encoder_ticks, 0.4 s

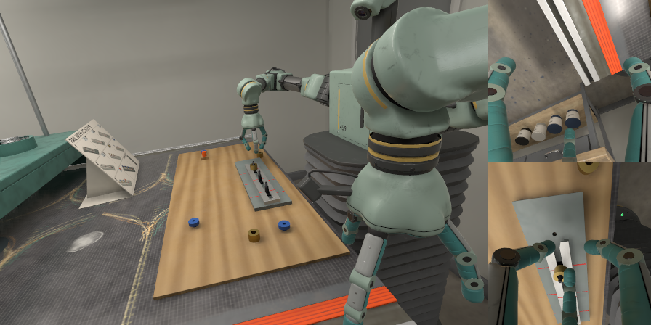R joints 117 75 -113 135 -117 106 62, 327 -342 96, 0 1 -100, -79 61 1, 44, tips 0 -30 146, 26 15 146, -26 15 146. L joints -3 111 7 115 -101 101 -96, 344 462 176, 0 0 -100, 0 -100 0, 142, tips 0 82 147, 71 -41 147, -71 -41 147. Torso joints 324. Base. Camera 530 668 436, -14 -92 -36, -98 19 -12
3375,2906,764,3582,722,3250,2755,44,0,-30,146,26,15,146,-26,15,146,2009,3317,2122,3353,904,3192,960,142,0,82,147,71,-41,147,-71,-41,147,324,0,0,2048

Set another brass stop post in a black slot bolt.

3400,3105,739,3539,605,3357,2290,44,0,-30,146,26,15,146,-26,15,146,2005,3318,2124,3352,905,3191,961,142,0,82,147,71,-41,147,-71,-41,147,324,0,0,2048
